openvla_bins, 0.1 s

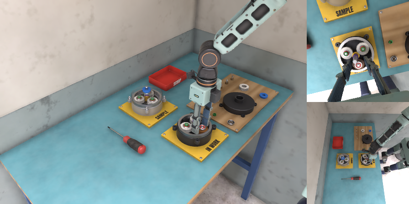R 170 81 969, 1 80 60, 70 -44 57, 46. Base. Camera 1583, -1 -80 -60

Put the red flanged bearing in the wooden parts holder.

129 127 126 128 128 128 85 128 128 128
